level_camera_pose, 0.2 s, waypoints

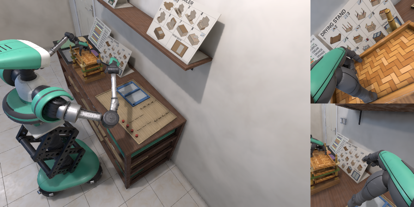R -258 799 1117, -42 77 48, 25 -41 88, 96, tips 15 -12 123, 21 106 124, 4 106 125, -13 107 122, -28 104 102. L -560 963 1505, 0 100 0, -77 1 -64, 59, tips 19 6 124, 16 -93 126, 6 -43 74, -10 -40 66, -22 -40 59. Base. Camera 1191, 9 72 69, 99 -12 0
R436700529458577548525459588096t500500500i500500500m500500500r500500500l500500500 L360741626500600500423501436059t500500500i500500500m500500500r500500500l500500500 B500500500

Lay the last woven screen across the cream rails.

L360742627501600501423501436085t499516495i500483495m500500499
